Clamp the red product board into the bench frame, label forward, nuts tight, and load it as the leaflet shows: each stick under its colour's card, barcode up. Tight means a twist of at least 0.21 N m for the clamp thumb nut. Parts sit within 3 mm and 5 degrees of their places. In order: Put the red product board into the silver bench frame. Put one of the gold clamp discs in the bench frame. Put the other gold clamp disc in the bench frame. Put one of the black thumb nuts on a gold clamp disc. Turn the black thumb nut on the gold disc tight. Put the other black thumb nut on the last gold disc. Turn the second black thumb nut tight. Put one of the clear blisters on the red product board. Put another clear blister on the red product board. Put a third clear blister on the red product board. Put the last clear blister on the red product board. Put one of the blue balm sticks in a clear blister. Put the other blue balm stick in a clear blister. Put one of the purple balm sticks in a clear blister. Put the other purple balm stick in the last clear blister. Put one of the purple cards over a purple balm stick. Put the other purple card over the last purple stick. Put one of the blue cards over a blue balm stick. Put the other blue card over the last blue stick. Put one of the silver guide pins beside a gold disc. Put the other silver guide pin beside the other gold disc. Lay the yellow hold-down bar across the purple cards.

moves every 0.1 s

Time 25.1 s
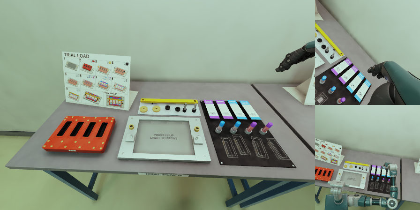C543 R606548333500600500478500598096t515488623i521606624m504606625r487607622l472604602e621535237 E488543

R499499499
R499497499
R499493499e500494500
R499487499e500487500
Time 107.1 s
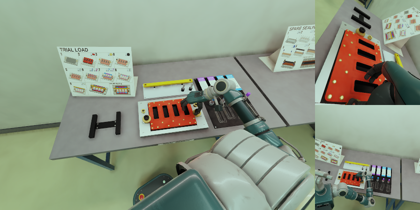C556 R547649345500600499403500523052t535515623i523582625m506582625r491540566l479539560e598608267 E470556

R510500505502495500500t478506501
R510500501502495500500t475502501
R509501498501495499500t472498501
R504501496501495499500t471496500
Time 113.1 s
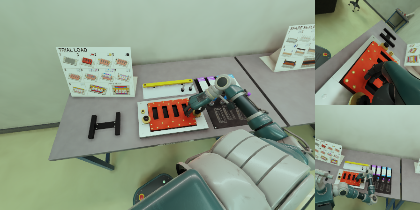C556 R550650337500600501403501476065t512502624i523582625m506582625r491540566l479539560e600603271 E470556

R490499490t510506501
R488499495t506509501
R488500500t502512501
R489500504t498512500
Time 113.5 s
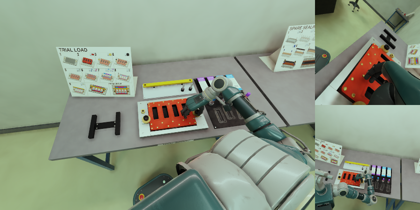C556 R546650336501600500403501476060t524507625i523582625m506582625r491540566l479539560e600604270 E470556

R491500508t495511500
R495500512t493508500
R499500514
R505500513t489498500
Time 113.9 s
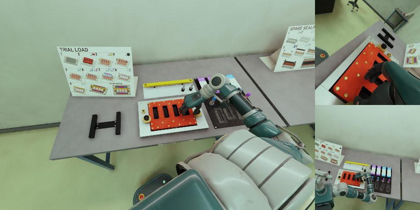C556 R545649340500600500403500477043t524524624i523582625m506582625r491540566l479539560e600604275 E470556

R509501510t487492500
R512502505t486487500
R514502499t490482501
R513501493t496481501
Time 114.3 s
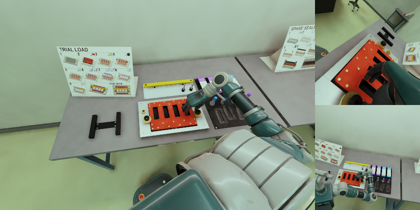C556 R549650341500600501403501476051t506516623i523582625m506582625r491540566l479539560e600603275 E470556

R509500489t502484500
R503500487t506490500
R498499487t508496500
R494499489t507501501
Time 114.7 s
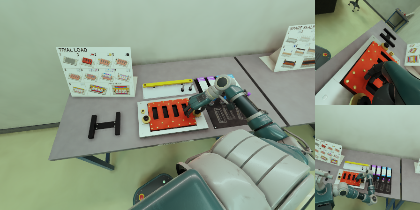C556 R550650337500600501403501476066t510501623i523582625m506582625r491540566l479539560e600603270 E470556

R491499492t507504501
R488499495t506508501
R486500499t503511501
R487500504t500514500
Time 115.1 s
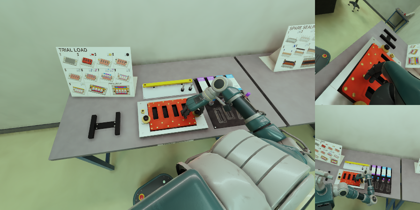C556 R546650336501600500403501476066t523501624i523582625m506582625r491540566l479539560e600604270 E470556

R490499509t495516500
R495499513t493513500
R499500514t488511500
R503500514t485505500
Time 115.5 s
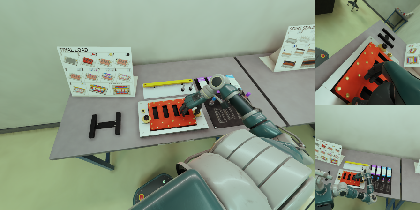C556 R545650339500600500403500477045t527522624i523582625m506582625r491540566l479539560e599604274 E470556

R508500512t483498500
R512501509t484491500
R516502504t488485501
R524501498t494482501
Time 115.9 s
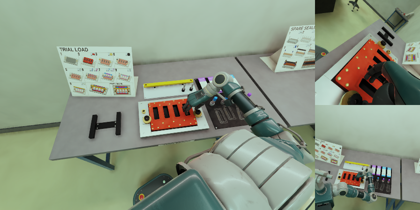C556 R550650342500600500403500476049t506518623i523582625m506582625r491540566l479539560e600603275 E470556

R528499493t501484501
R518498493t505493501
R505499497t508500501
hold
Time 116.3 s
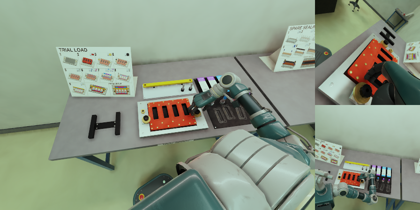C556 R556650340500600501403500476058t512509624i523582625m506582625r491540566l479539560e601602272 E470556

Rt504503500
hold
hold
R487500492
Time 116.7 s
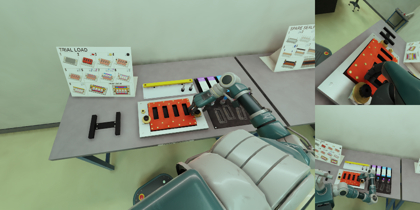C556 R556650340500600500403500476056t515511624i523582625m506582625r491540566l479539560e601602272 E470556

R476500486
R478500486
R485499490
R487499494t502510500
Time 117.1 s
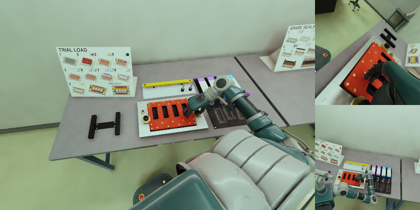C556 R548650336501600501403501476068t513499624i523582625m506582625r491540566l479539560e600603269 E470556

R485500498t503515500
R485499502t502519500
R486499505t500523500
R488499508t497527499
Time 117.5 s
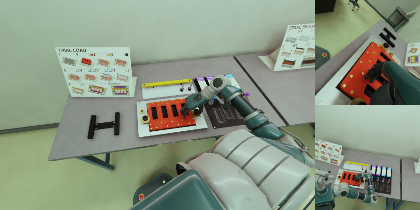C556 R545650338502600500403502477072t523495624i523582625m506582625r491540566l479539560e598604272 E470556

R491499510t493531499
R495499511t492533498
R498499510t490535497
R502499509t487536496
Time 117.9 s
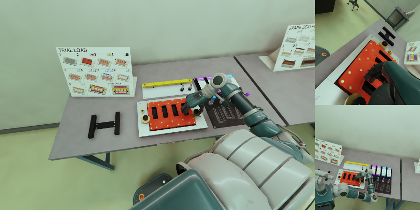C556 R547650341501600500403501477065t530502623i523582625m506582625r491540566l479539560e598603275 E470556

R506499507t484536496
R514498503t482534495
R521498499t481517499i500497500m500497500
R514498499t488499501i500492500m500492500
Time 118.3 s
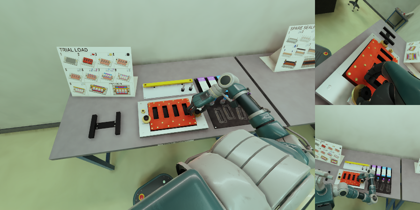C556 R556650340500600500403500477042t516524623i523580625m506581625r491540566l479539560e600602272 E470556

R504498501t495489501i500488500m500488500
R501499501500499500500t501488501i500488500m500488500
Ri500488500m500488500
Rt501503500i500497500m500497500
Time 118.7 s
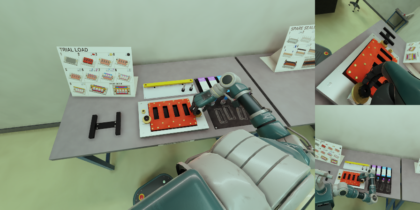C556 R556649340500600500403500476039t515512624i524566626m506566626r491540566l479539560e601602272 E470556

Rt501517499i499497499m500497498r500500499l500500499
Rt502532494i498491496m500491495r500500497l500500497
Rt504541486i498483494m500483492l501500497
Rt504533485i498482493m499483492r500500497
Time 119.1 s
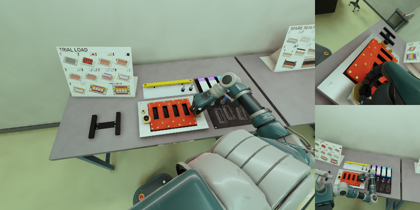C556 R557650340500600500403500476021t516529623i523565625m506566624r491540563l479539557e601602272 E470556

R500499498500503500500t504535484i498478492m499479491r500500497l501501498
R499499498500519500500m499478491l500500498
R499499498500537500500r499500497l500500498
R500499498500545500500t506535483r499500497l500500498
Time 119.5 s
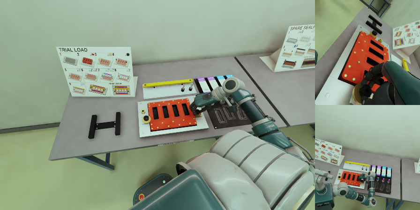C556 R556650340500600500401500513019t510529623i526562624m506566625r490540560l479540554e600605264 E470556

R500499499500545500500
R501499500501540499500t513536483i495483493m499477488r500501497l500501498
R501499501501533499500
R501499501500527499500t518535483l500501498
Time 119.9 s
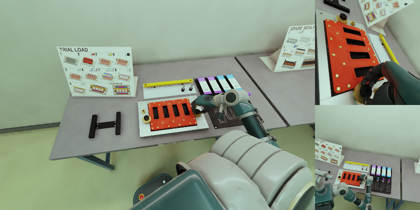C556 R556650340500600500422500563018t506531622i526562624m505565625r490541557l478541552e596611249 E470556

R501499501500523499500
R500499499500520500500t520534484i494480492r500502499l500501499
R500499499501518499500
R501499500500515499500t520535483
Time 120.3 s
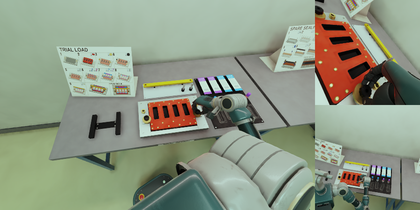C556 R556650340499600501443499582019t508530622i524563625m506565625r490542556l478542551e591615243 E470556

R501499500500513499500
R501499500500511499500
R501499499500511499500
R501499499500511499500t520536482i496479491
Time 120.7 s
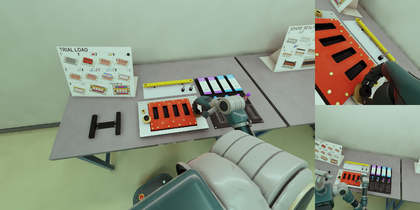C556 R556650340499600500456499590019t509530622i524563625m506565625r490543556l478542551e587618241 E470556

R502499500500510499500
R502499500500510499500
R501499499500510499500
R500499499500510499500i494478490m500479490
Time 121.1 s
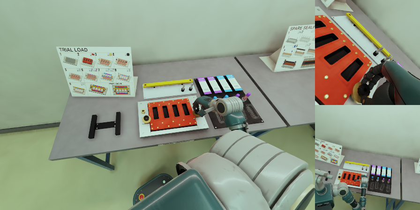C556 R557650341500600501468499595018t512530623i526564625m505562624r490543556l478542551e583620240 E470556

R498499498500509500500t518535482i494475489m500482491
R497499497500508500500
R497499497499507499500
R497499497499507499500t518535483i496475490m499483491
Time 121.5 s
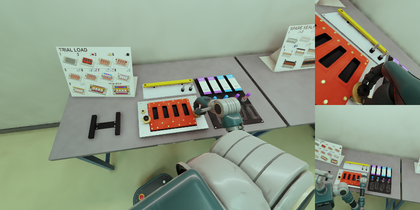C556 R557650341500600501479499598019t511529623i524565625m506562624r490543556l478542551e580623239 E470556

R498499497500508500500
R497499497500507500500
R496499497499506500500i493475489
R496499498499505500500t518533484
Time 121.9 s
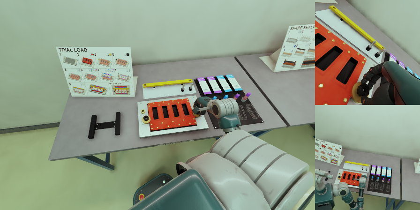C556 R557650341500600501488499599018t511530623i524565625m507562624r490543556l478542551e576624238 E470556

R496499498499505500500t519532485i493476490m498483492
R494499497499504500500i498477491m499488494
Rt517534484m499491496
R491499498500501501500i501475491m500502502
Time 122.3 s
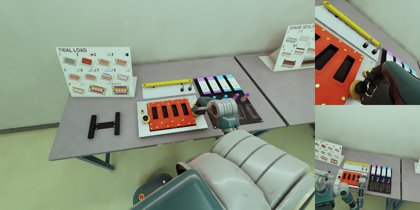C556 R558650341501600501494499600009t516533622i522567626m505548618r490543556l478542551e574626238 E470556

R490500499500500501500t514529485i499473489m500506504
Rt502525489i499479493m500501500
R489500499t502522490i498481493
Rt502520492i498482494m500498499
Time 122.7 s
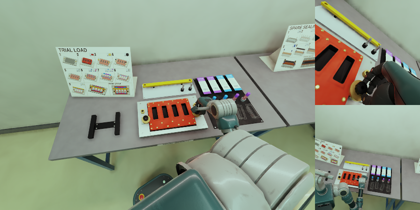C556 R558650340501600501495499600010t512534622i523567626m505551619r490543556l478542551e573626238 E470556

Rt506518493m500501501
Rt505513495i499486496
Rt502505499i500495499m500500499
Rt500499500i500501500m500500499
Ri500501500m500501500
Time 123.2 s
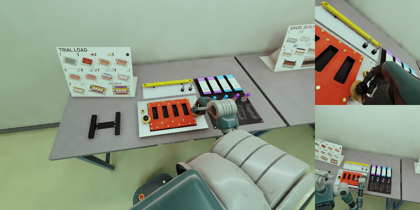C556 R558649340501600501495499600013t511532622i523569626m505552619r490543556l478542551e573626238 E470556

Rt501499500i500501500m500502501
Rt501499500i500501500m500503501
Rt502494501i500504500m500510502r500499501l500499501
Rt503489501i501507499m501519504r500497503l500500503
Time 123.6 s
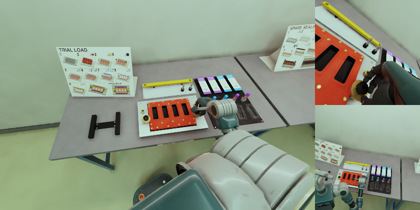C556 R558650340500600501495499600020t512529623i523573626m505554619r490542557l478541552e573626238 E470556

Rt503490501m501524505r500498506l500499504
Rt502495501i501501499m502524505l501497504
R497500501i500497500m502512503r500500503l501498505
Ri500496500m501499501r500500502
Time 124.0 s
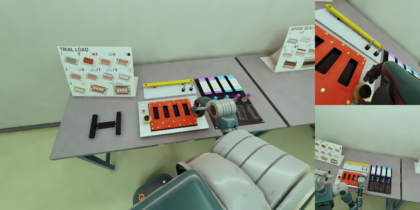C556 R557649340500600501494499600041t515521624i524575625m507580626r490540562l479539557e575626239 E470556

Rm500493500r500500502
R499499499r500500502l500500502
R499497499i500499500r500500502
R499488500r500500502
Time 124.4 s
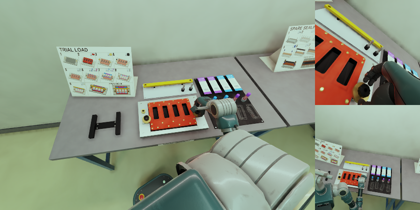C556 R557648340500600500493500600036t515521624i524573625m507573625r490540565l478539560e575626239 E470556

R499479500
R499476500
R499477499
R499485499
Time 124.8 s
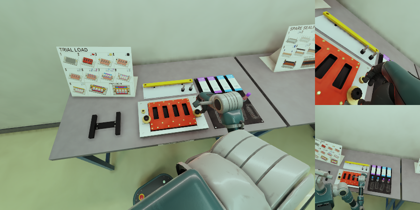C556 R557639340500600501493499600036t515521624i523572625m507573625r490540566l478539560e577625243 E470556

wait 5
R499500500
hold
R499500500
hold
hold
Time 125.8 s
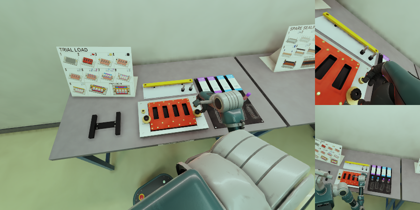C556 R557638341500600500493500600036t515521624i523572625m507573625r490540566l478539560e578625244 E470556

B500498496
B500494486
B500487471
B500480455
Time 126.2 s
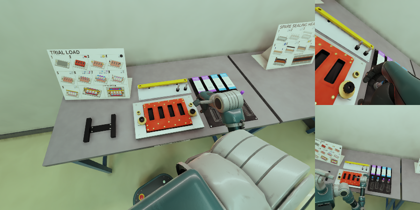C556 R557638341500600500493500600036t515521624i523572625m507573625r490540566l478539560e578625245 E470556

B500474443
B500470435
B499468431
B499469430
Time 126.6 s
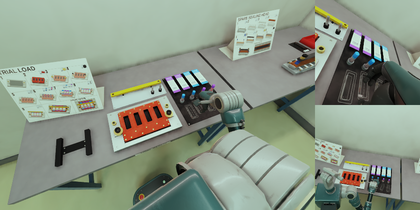C556 R557639341500600500493500600036t515521624i523572625m507573625r490540566l478539560e576625244 E470556

B499470433
B500473439
B500477449
B500483462
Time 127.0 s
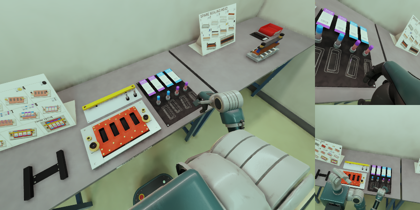C556 R556638340500600500493500600036t515521624i523572625m507573625r490540566l478539560e576625244 E470556

B500490477
B500497491
hold
hold
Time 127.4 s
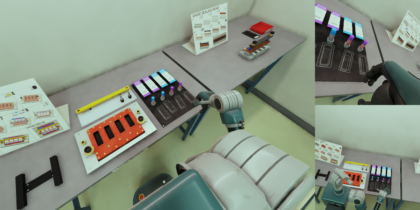C556 R556638340500600501493499600036t515521624i523572625m507573625r490540566l478539560e578625244 E470556

hold
hold
hold
hold
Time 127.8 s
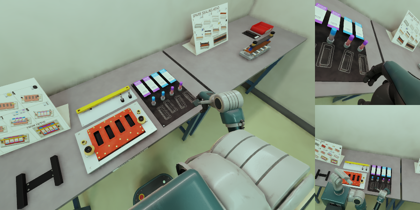C556 R557638341500600500493500600036t515521624i523572625m507573625r490540566l478539560e578625244 E470556

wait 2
Rt500496501i499506501m499494497
Rt500485502i497517502m499480485
Rt500474501i495524501m499474468
Rt500472498i494524498m500479457
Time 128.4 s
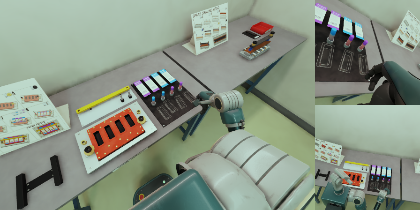C556 R557638341500600500493500600049t515507626i521589627m505553609r490540566l478539560e578625244 E470556

Rt500481497i494517497m501490469
hold
Rm500500494
hold
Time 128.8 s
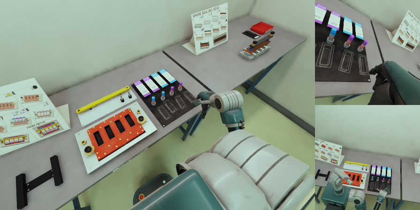C556 R557638341500600500493500600070t515488623i515604624m506543577r490540566l478539560e578625244 E470556

R499500500500499500500t500503501i500497501
R499500502500495500500t500509501i500491501
R499501504500490500500t500511501i500488501
R499501507500486500500t500512500i500488497
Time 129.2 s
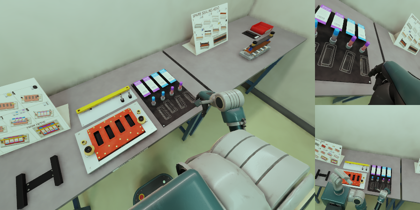C556 R557639342500600500485500599058t515496625i515595626m506543575r490540566l478539560e580624245 E470556

R499502508500483500500t500509496i500489490
R498502509501482500500t500510490i501488483
R498503510501482500500t501512483i501491486
R497503510500482500500t501508487i501497492
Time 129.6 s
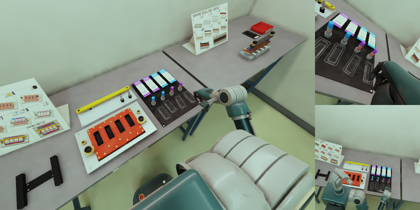C556 R556640346500600501460500592035t516511615i516579610m506543575r490540566l478539560e587619249 E470556

R498503510500482500500t500505492i500499498
R498503511500482500500t499501500i500498499m500500499
R498503510500482500500t500506500i501493498m501500497r500501498l501500498
R498503510500482501500t500501499i500499500m501500500r500500501l501500500
